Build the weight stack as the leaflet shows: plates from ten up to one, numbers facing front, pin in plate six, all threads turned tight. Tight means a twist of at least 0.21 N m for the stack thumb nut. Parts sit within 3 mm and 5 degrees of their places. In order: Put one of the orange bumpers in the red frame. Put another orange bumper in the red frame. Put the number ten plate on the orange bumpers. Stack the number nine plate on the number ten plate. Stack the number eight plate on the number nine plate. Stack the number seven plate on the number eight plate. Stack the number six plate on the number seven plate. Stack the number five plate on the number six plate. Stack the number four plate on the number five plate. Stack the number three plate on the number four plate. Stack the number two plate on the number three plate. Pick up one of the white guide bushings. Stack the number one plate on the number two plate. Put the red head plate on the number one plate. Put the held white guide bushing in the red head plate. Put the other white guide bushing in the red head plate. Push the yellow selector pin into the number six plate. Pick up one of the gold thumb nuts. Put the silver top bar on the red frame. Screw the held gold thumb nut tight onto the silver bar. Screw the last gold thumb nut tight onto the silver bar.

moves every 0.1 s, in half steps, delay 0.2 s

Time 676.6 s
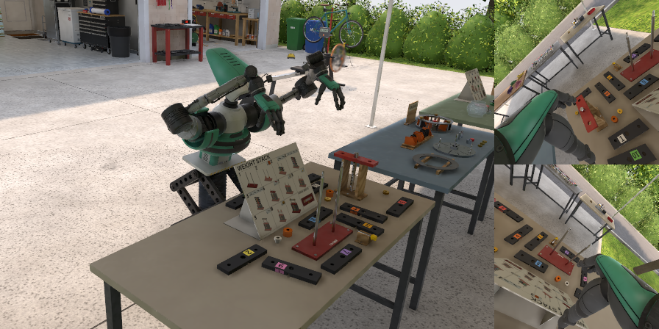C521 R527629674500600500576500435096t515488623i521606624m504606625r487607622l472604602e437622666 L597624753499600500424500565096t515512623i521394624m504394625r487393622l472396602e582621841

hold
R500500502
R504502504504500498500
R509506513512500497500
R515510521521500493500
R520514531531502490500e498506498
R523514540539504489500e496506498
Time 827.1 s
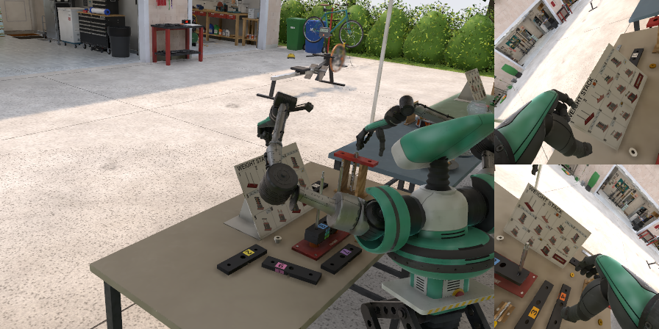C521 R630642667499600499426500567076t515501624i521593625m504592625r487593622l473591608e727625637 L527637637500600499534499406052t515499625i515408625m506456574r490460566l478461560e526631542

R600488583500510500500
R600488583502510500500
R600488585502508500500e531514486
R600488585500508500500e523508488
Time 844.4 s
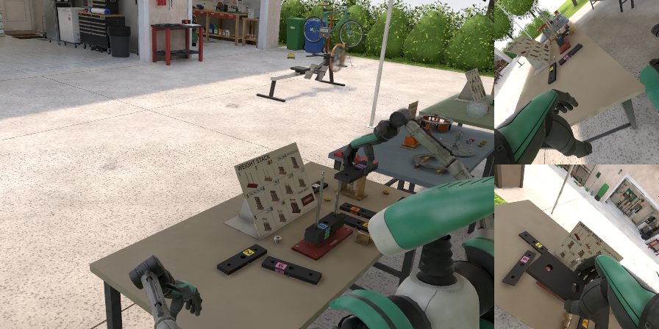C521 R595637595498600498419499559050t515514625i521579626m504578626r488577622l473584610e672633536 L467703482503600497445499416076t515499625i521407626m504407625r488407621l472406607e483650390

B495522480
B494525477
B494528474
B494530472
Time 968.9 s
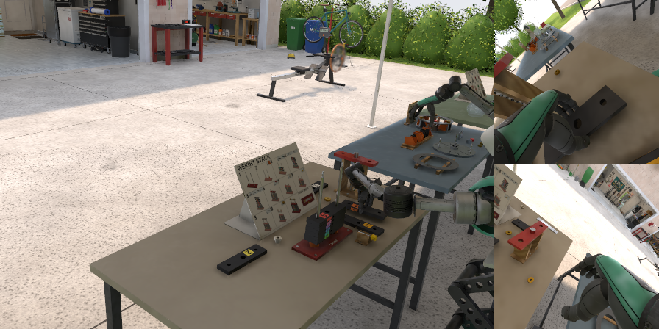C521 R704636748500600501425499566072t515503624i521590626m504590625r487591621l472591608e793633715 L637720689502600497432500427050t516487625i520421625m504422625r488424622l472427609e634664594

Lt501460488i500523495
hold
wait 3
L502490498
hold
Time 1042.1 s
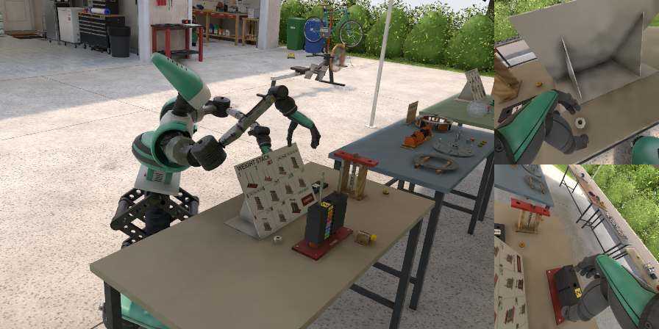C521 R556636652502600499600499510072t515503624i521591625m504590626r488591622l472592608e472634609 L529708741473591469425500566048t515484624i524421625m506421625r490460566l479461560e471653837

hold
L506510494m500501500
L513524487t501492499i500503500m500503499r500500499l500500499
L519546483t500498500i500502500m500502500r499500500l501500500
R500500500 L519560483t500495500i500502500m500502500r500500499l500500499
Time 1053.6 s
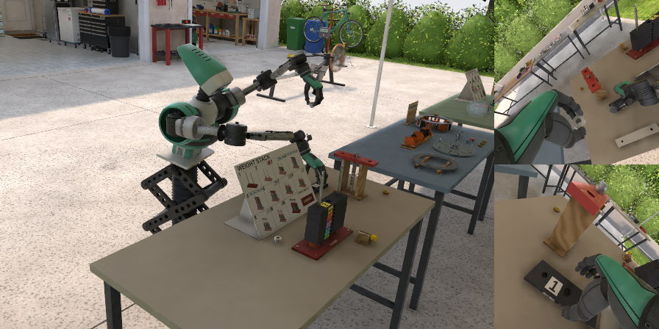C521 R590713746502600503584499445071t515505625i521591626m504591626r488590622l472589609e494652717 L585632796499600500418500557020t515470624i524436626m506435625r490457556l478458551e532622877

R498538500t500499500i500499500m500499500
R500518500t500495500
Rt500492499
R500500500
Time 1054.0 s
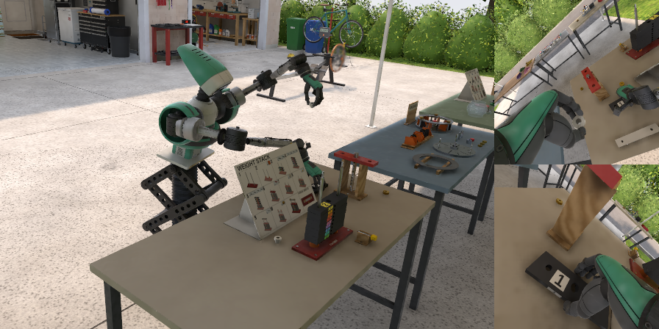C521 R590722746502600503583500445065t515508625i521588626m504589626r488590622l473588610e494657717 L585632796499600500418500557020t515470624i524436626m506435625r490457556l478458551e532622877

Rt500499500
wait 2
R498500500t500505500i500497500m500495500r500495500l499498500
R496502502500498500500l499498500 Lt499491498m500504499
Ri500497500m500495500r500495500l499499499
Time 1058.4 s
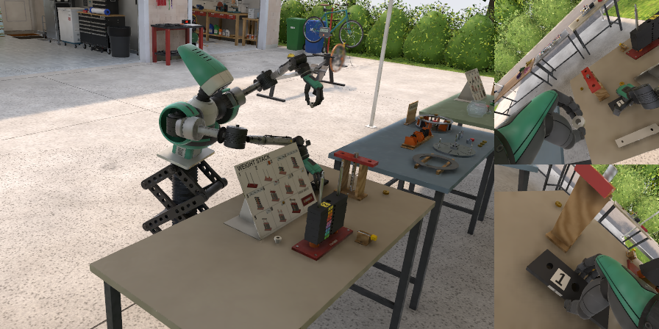C521 R589718746502600502584499445050t515515625i520581625m504579626r487578622l472588610e493655716 L586632796499600500418499557020t515470624i523436625m506435625r490457556l478458551e532622877

R498476500 L501500516500498500500
R498460502 L505504536500494500500
R498436502 L513510565500488500500t500491498i500504499
R498414504e494460494 L520514592500484500500
R498392502e494450496 L523514604500482500500
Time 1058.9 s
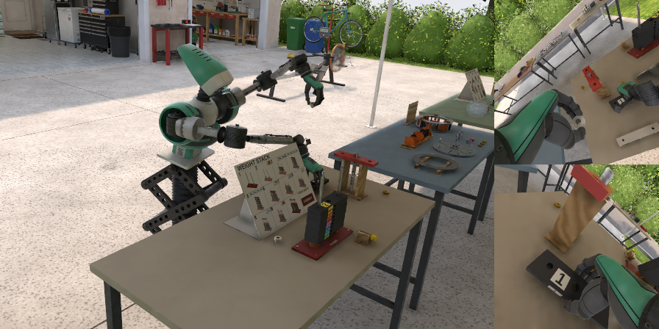C521 R589716746502600502584499445050t515515625i520581625m504579626r487578622l472588610e493653716 L587633799499600500417499556020t515470624i523436625m506435625r490457556l478458551e532623879

R498378502e494446500 L523514602500482500500
R496370500e492444501 L516510579500486498500
R496368498e493444508 L510508553500492498500
R496368496e493448512 L504502526502496500500
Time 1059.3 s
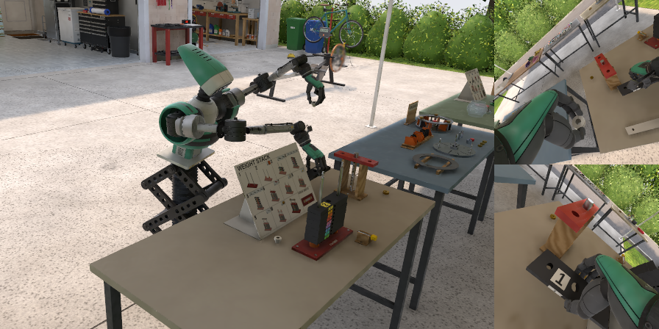C521 R589697746503600502584499445050t515515625i521581625m504579626r487578622l472588610e492645715 L592636818499600500411499546020t514470624i524436625m506435625r490457556l478458551e528629890

R494368494e493448516
R485372485500498500500t500538488m501487496r501494499e486446505
R476376470500496500500e480450493
R465388451500496500500e470452476
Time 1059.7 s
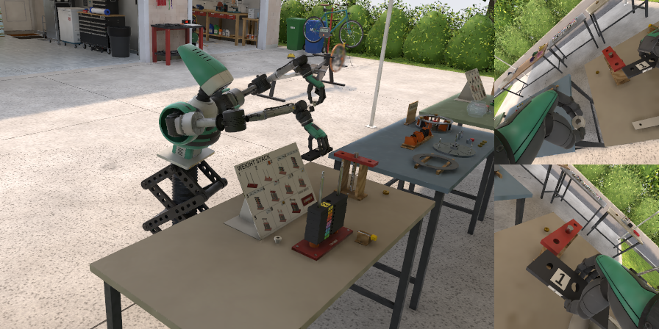C521 R589669745502600502584499445050t515515625i521581625m504579626r487578622l472588610e490632717 L594637825499600500409499542020t514470624i524436625m506435625r490457556l478458551e526631893

R457398435500494500500
R448418418498492500500
R442434410500490500500
R437450403500490500500
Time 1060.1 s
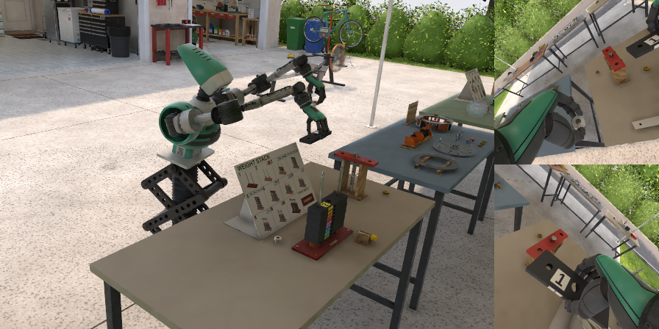C521 R583651737502600502585499448050t514515624i521580625m505579625r488578622l472588610e485625713 L593638825499600500409499542020t514470624i524436625m506435625r490457556l478458551e526631893

R435460399500490500500e435500429
R433466399500492500500e432502435 L496498502
R433468399500492500500e434504443
R433468399500490500500e433506449
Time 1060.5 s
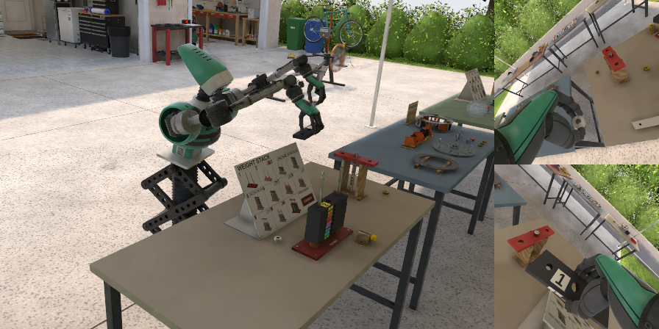C521 R569641714502600502589499455050t514515624i521580625m505579625r488578622l472588610e470625694 L593638825499600500409499542020t514470624i524436625m506435625r490457556l478458551e526631893

R433468399500490500500
R435466401500490500500
R435468403500490500500t503539488i500479496r500494499
R442472414500492502500
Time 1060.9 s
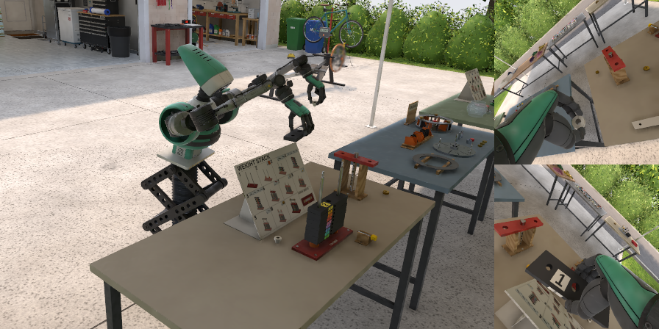C521 R558637696503600503592499460050t514515624i521580625m505579625r488578622l472588610e459626687 L593637825499600500409499542020t514470624i524436625m506435625r490457556l478458551e526631893

R451476428498494502500
R465478451498494500500e476496492
R476482468
R487486487500498500500
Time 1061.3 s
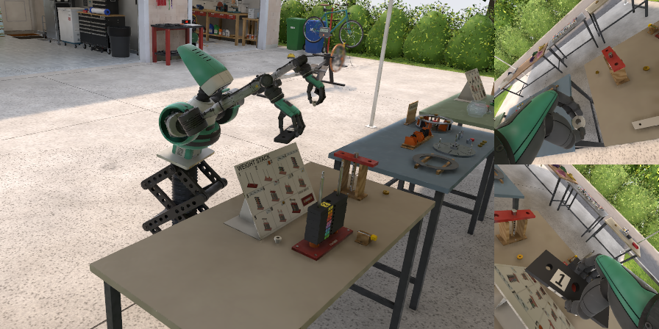C521 R546632676502600503594499466050t514515624i521580626m505579625r488578622l472588610e449629681 L593638824499600500409499542020t514470624i524436625m506435625r490457556l478458551e526631893

R494490498
hold
hold
hold
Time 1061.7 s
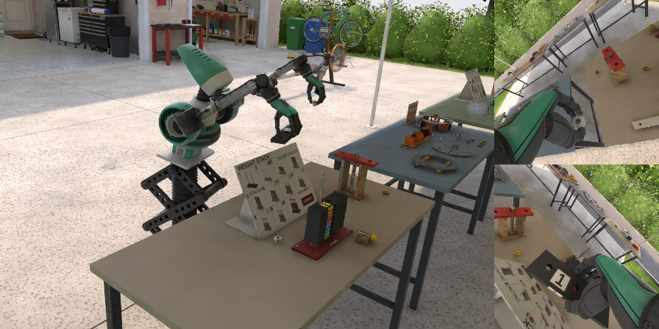C521 R543631673502600503594499467050t514515624i521580626m505579625r488578622l472588610e448629681 L593637825499600500409499542020t514470624i524436625m506435625r490457556l478458551e526631893

hold
R496488504 L496496504
Rt504539488m500487497 L496496504
hold
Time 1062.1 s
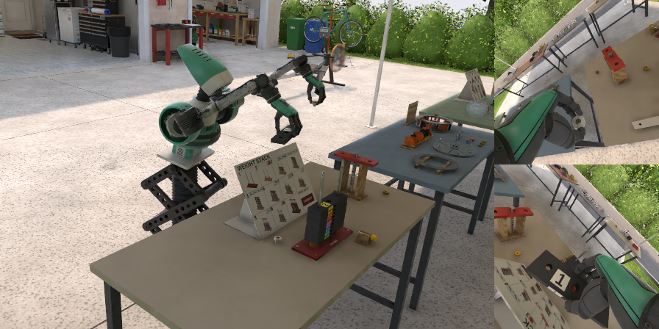C521 R544631673502600503594499467050t514515624i521580626m505579625r488578622l472588610e448629681 L593638825499600500409499542020t514470624i524436625m506435625r490457556l478458551e526631893

R498490504
hold
hold
B500499500
B499497500
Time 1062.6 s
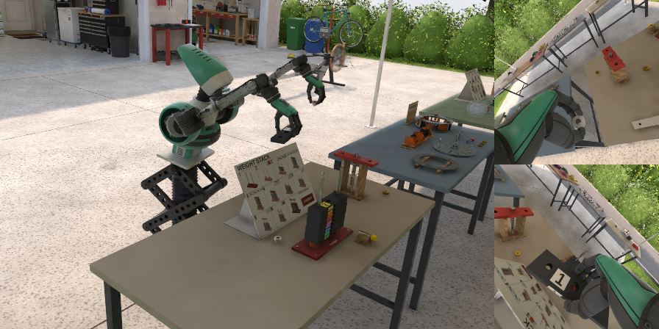C521 R544631673502600503594499467050t515515625i521580626m504579626r488578622l472588610e448629681 L593637825499600500409499542020t514470624i524436625m506435625r490457556l478458551e526631893

L496498502 B498495501
B496492502
B495489504
B494486504
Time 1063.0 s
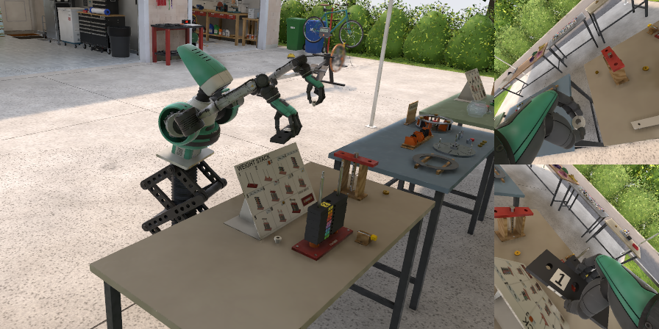C521 R543631673502600503594499467050t515515625i521580626m504579626r488578622l472588610e447629680 L592637824499600500409499542020t514470624i524436625m506435625r490457556l478458551e525631892

B493484505
B492481505
B491478506
B490475507
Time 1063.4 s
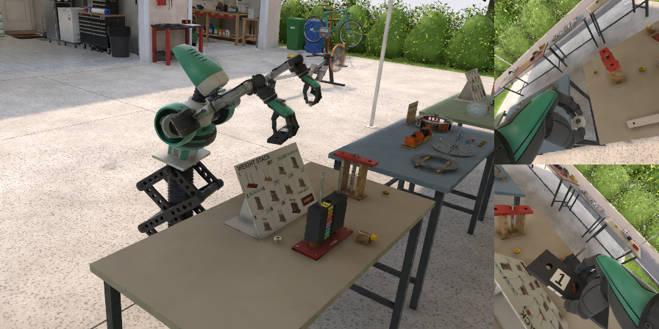C521 R540631670502600503595499468050t516515625i521580626m504579626r488578622l472588610e444629676 L587637822499600500409499541020t514470624i524436625m506435625r490457556l478458551e520631889

B489473508
B488471509
B486468509
B485466510
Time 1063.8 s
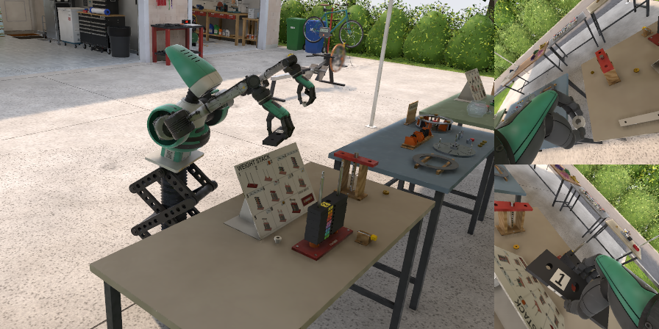C521 R533631664502600503596499471050t516515625i521580626m504579626r488578622l472588610e438629667 L577637817499600500408499539020t514470624i524436625m506435625r490457556l478458551e507631882

B484463510
B484461511
B483459512
B482457512
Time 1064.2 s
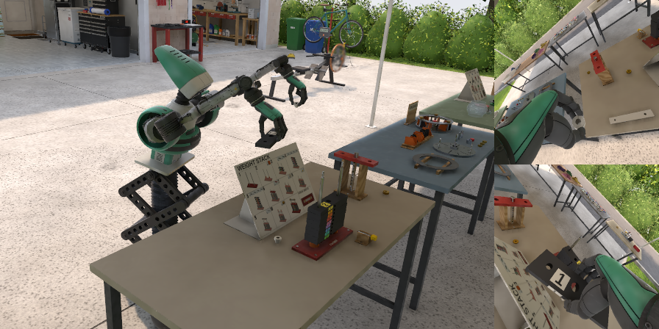C521 R527631657502600503596499473050t516515625i521580626m504579626r488578622l472588610e432629660 L566637811499600500407499536020t514470624i524436625m506435625r490457556l478458551e497631876

B481455513
B480453513
B480451514
B479449514
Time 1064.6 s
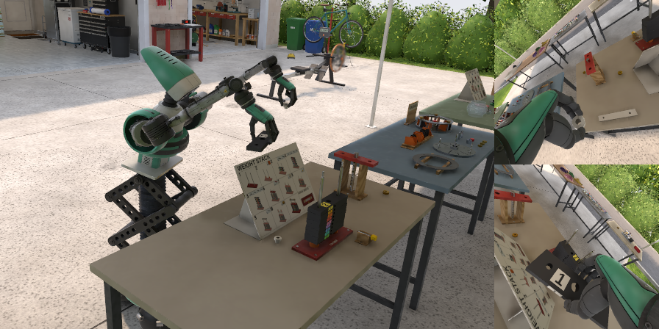C521 R518631647501600503597499476050t516515625i521580626m504579626r488578622l472588610e423629647 L552637803499600500406499533020t514470624i524436625m506435625r490457556l478458551e481631865

B479448515
B478447515
B477445516
B477444516
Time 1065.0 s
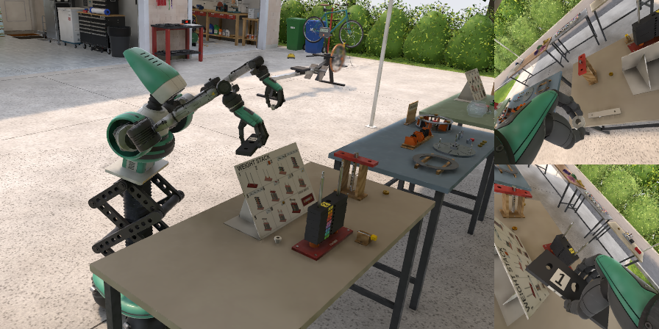C521 R506631634501600503598499481050t516515625i521580626m504579626r488578622l472588610e411629627 L533637791499600500404499529020t514470624i524436625m506435625r490457556l478458551e457631848

B476443516
B476442516
B476441517
B476440517
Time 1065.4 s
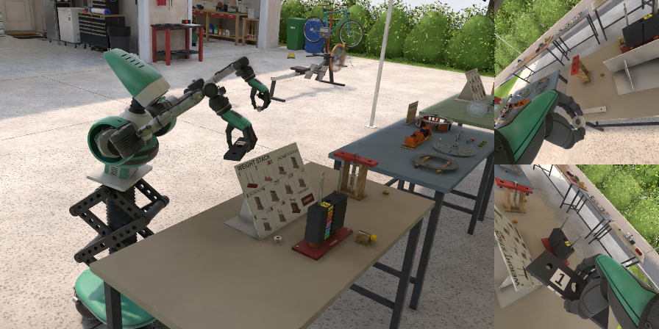C521 R497631622501600503599499485050t516515625i521580626m504579626r488578622l472588610e403629614 L518637780499600500403499525020t514470624i524436625m506435625r490457556l478458551e442631836

B475440517
Lt502490498m500506498 B475440517
B475440517
B475439517
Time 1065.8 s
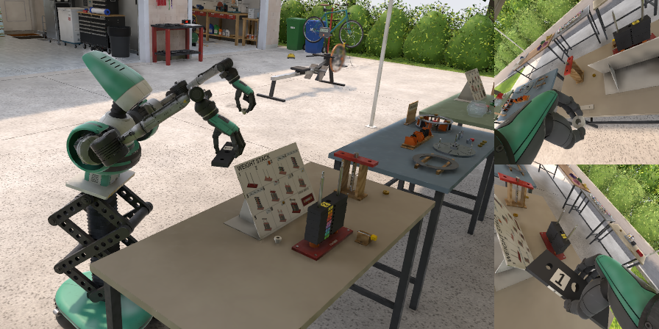C521 R486631607501600503599499490050t516515625i521580626m504579626r488578622l472588610e393629595 L500637766499600500402499520020t514470624i524436625m506435625r490457556l478458551e421631819

B475439518
B475439518
B475439517
B475439517
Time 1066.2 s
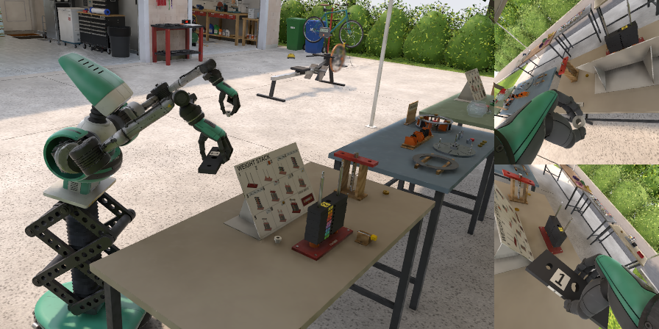C521 R476631592501600503600499495050t516515625i521580626m504579626r488578622l472588610e384629575 L482637751499600500401499515020t515470624i524436625m506435625r490457556l478458551e401631800

B475440517
B475441517
B476442516
Lt500490497m500505498 B477443516
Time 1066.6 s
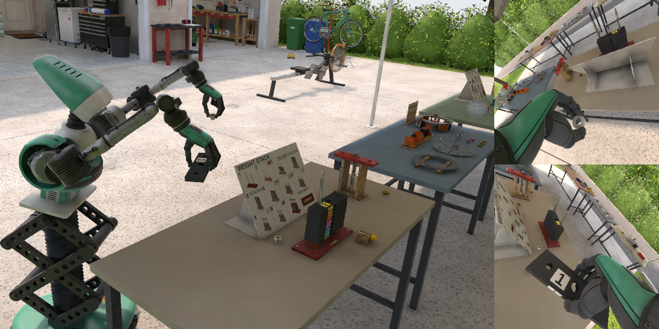C521 R466631574501600503600499500050t516515625i521580626m504579626r488578622l472588610e373629549 L463637733499600500400499510020t515470624i524436625m506435625r490457556l478458551e377631775

B477444516
B477445516
B477446516
B478447515
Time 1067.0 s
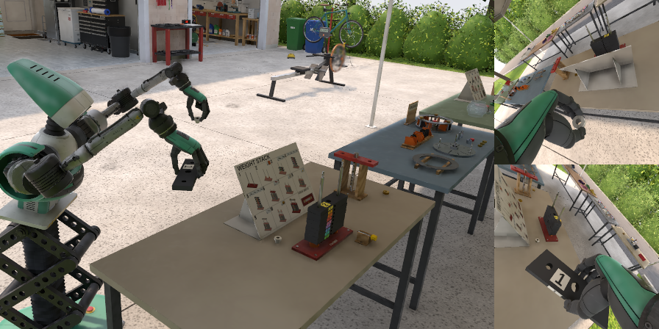C521 R459631560501600503600499504050t516515625i521580626m504579626r488578622l472588610e369629534 L450637719499600500400499506020t515470624i524436625m506435625r490457556l478458551e364631760

B479449514
B480450514
Rt501539488 B480452514
B481454513
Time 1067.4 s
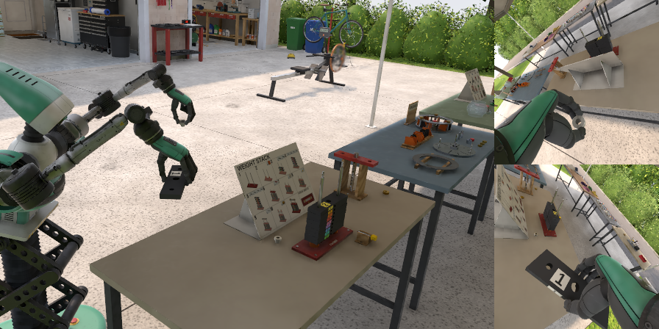C521 R452631544501600503600499509050t516515625i521580626m504579626r488578622l472588610e362629512 L435637702499600500400499501020t515470624i524436625m506435625r490457556l478458551e346631737

B482457512
B483458512
B483460512
B484462511
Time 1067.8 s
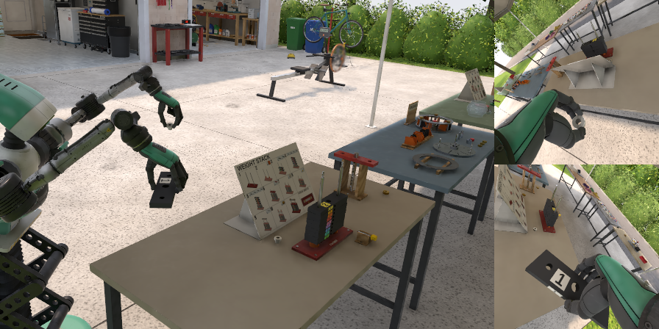C521 R447631532500600503599499512050t515515625i521580626m504579626r488578622l472588610e358629496 L424637689499600500400499497020t515470624i524436625m506435625r490457556l478458551e334631721

B485465510
B486467509
B487470508
B488472508
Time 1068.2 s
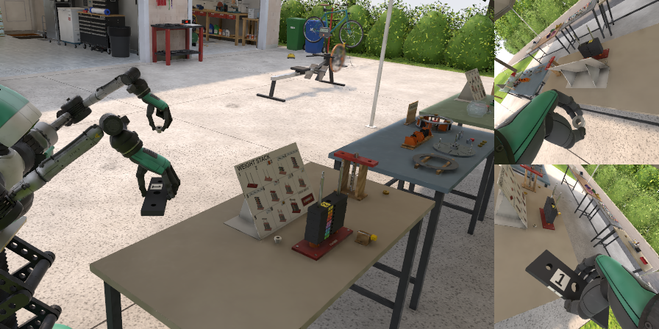C521 R443631521500600503599499515050t515515625i521580626m504579626r488578622l472588610e355629483 L416637678499600500400499494020t515470624i524436625m506435625r490457556l478458551e324631707

B489475507
B490477507
B492480506
B493483505
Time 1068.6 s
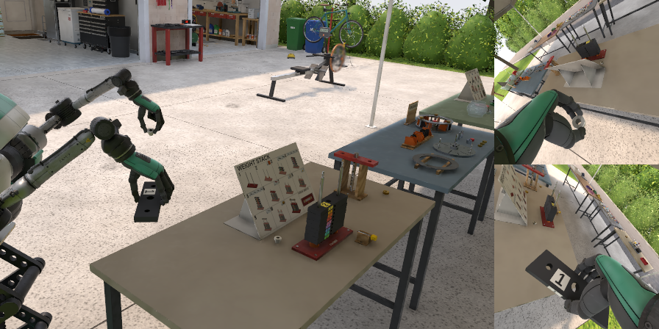C521 R441631515500600503599499517050t515515625i521580626m504579626r488578622l472588610e354629476 L410637671499600500400499493020t515470624i524436625m506435625r490457556l478458551e319631699

Lt499490498 B494486504
B495488503
B496491503
B497494502
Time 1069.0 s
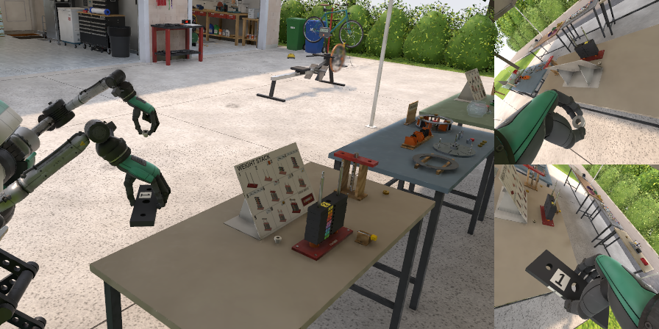C521 R439631510500600503598499518050t515515625i521580626m504579626r488578622l472588610e353629469 L407637666499600500400499491020t514470624i524436625m506435625r490457556l478458551e315631692

hold
B500497501
B502493502
B503487505
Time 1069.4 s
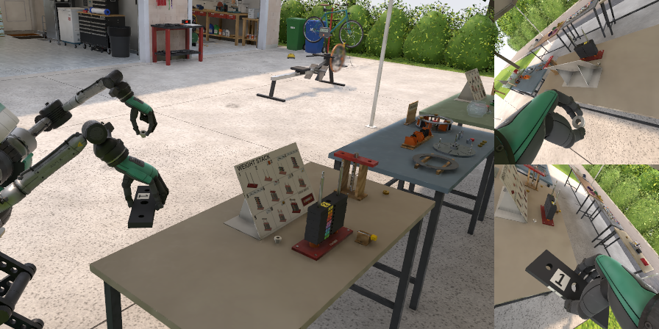C521 R439631508500600503598499519050t515515625i521580626m504579626r488578622l472588610e352629467 L405637664499600500400499491020t514470624i524436625m506434625r490457556l478458551e313631689

B505480508
B506472510
Lt501490497m500506498 B508465513
B510460516
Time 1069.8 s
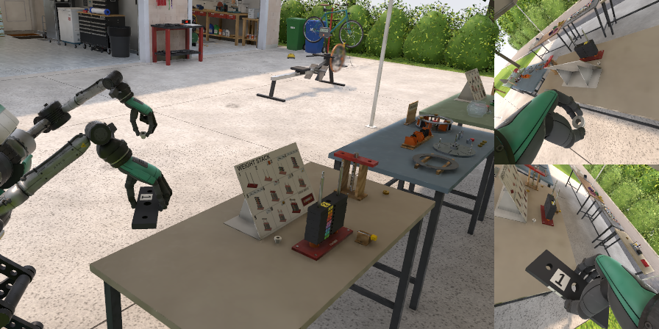C521 R441631506500600503598499520050t515515625i521580626m504579626r488578622l472588610e355629463 L406637661499600499401499489020t514470624i524436625m506434625r490457556l478458551e313631685

B512454518
Rt503539488i499479496r501494499 B513448520
B514443522
B515439524
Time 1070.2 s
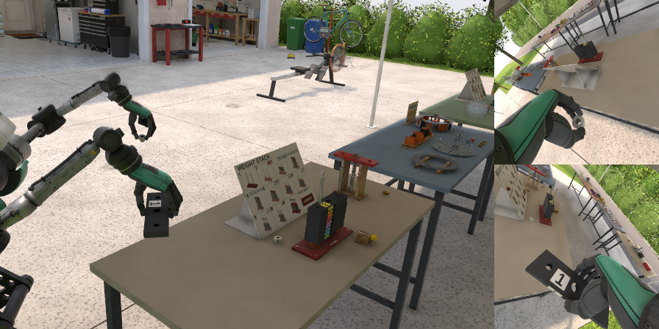C521 R451631495500600503597499526050t515515625i521580626m504579626r488578622l472588610e368629447 L407637648499600499401499484020t514470624i524436625m506434625r490457556l478458551e314631666

B517435526
B518431527
B519429528
B519427528
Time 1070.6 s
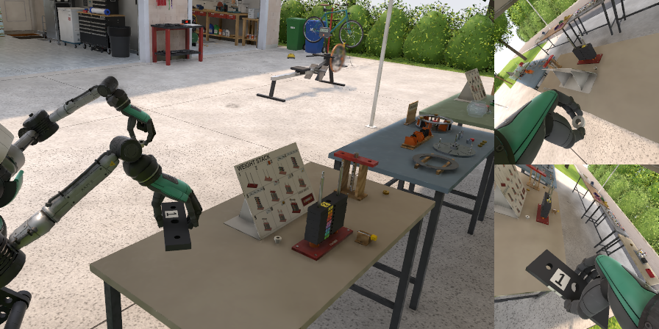C521 R465631482500600503595499532050t515515625i521580625m504579626r488578622l472588610e386629429 L410637632499600500403499477020t514470624i524436625m506434625r490457556l478458551e316631643

B519426529
Lt502490497 B519425530
B519425530
B519425529
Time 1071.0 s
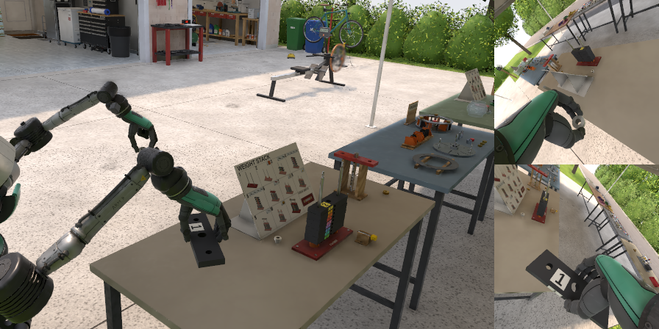C521 R483631468499600503592499540050t515515625i521580625m504579626r488578622l472588610e408629409 L416637613499600500405499469020t514470624i524436625m506434625r490457556l478458551e320631617

B519427528
B519429528
B518432527
B516435525
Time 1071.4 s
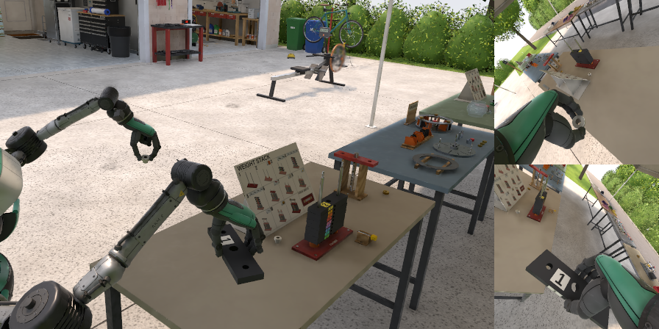C521 R501631456499600503588499547050t515515625i521580625m504579626r488578622l472588610e431629391 L422637595499600500408499461020t515470624i524436625m506434625r490457556l478458551e327631591

B515439523
L494498502500500498500 B514444522
B513449520
B511455518
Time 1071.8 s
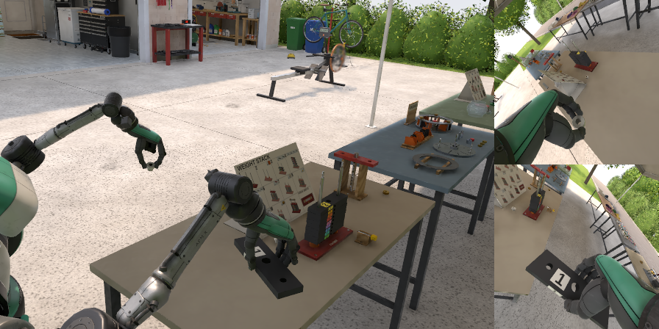C521 R515631448499600503585499553050t515515625i521580625m504579626r488578622l472588610e447629380 L428637581499600500410499456020t515470624i524436625m506434625r490457556l478458551e332631575

R494490504 B510461515
B508467513
B506473510
B504480508
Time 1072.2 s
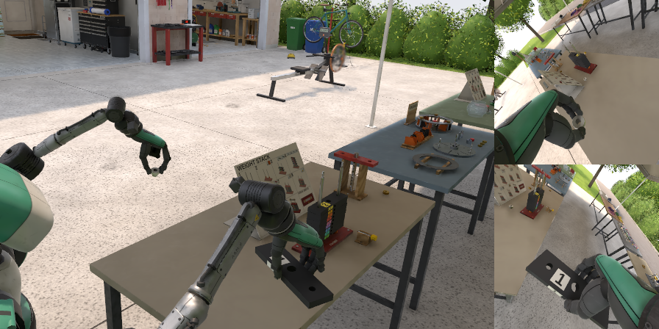C521 R528631442499600503582499557050t515515625i521580625m504579626r488578622l472588610e466629369 L434637571500600500413500451020t515470624i524436625m506434625r490457556l478458551e339631557

B503488505
hold
hold
hold
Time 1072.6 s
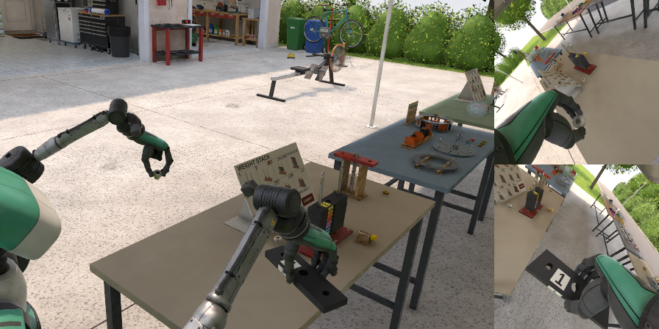C521 R532631440499600503581499558050t515515625i521580625m504579626r488578622l472588610e470629366 L436637567500600500414500450020t515470624i524436625m506434625r490457556l478458551e341631552

hold
hold
hold
hold
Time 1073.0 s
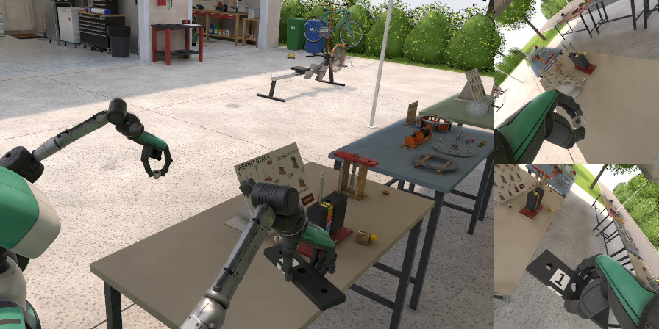C521 R531631441499600503581499558050t515515625i521580625m504579626r488578622l472588610e470629366 L435637568500600500414500450020t515470624i524436625m506434625r490457556l478458551e341631552

hold
hold
B500499501
B501497502
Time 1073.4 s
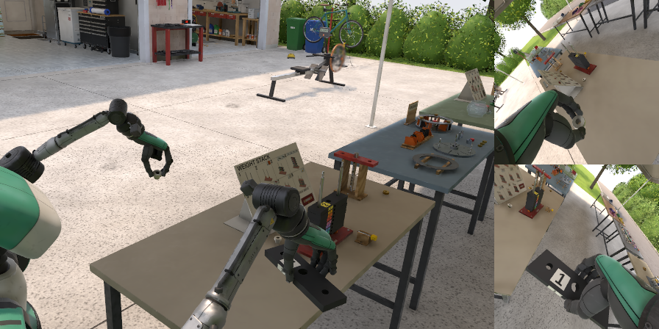C521 R531631441499600503581499558050t515515625i521580625m504579626r488578622l472588610e470629366 L436637568500600500414500450020t515470624i524436625m506434625r490457556l478458551e341631552

B502493505
B503489509
B504486513
B505482515
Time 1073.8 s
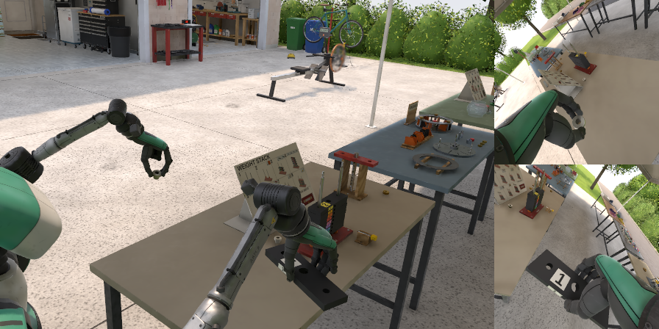C521 R532631441499600503580499559050t515515625i521580625m504579626r488578622l472588610e473629366 L435637567500600499414500449020t515470624i524436625m506434625r490457556l478458551e341631550

B507478518
B508474521
B509472525
B509468527
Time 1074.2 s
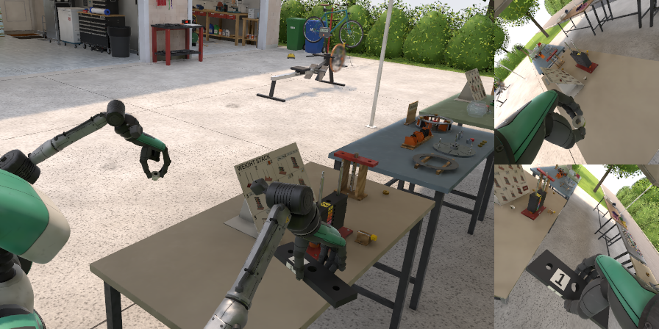C521 R537631443499600503578499563050t516515625i521580625m504579626r488578622l472588610e479629366 L434637565500600499416500445020t515470624i524436625m506434625r490457556l478458551e341631545

B511465530
B512461533
B513458536
B514455538
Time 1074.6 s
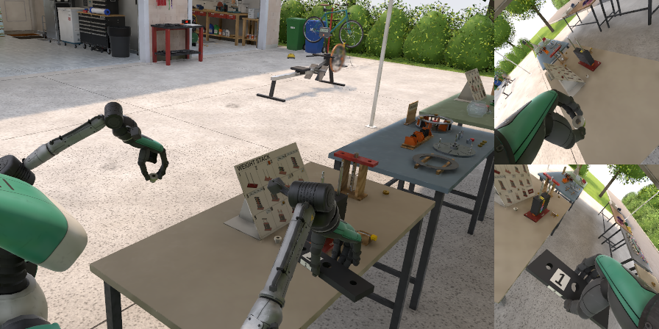C521 R545631448499600503573499569050t515515625i521580625m504579626r488578622l472588610e493629366 L434637561500600500421500439020t515470624i524436625m506434625r490457556l478458551e342631534

B515452540
B517449543
B517446546
B519444548
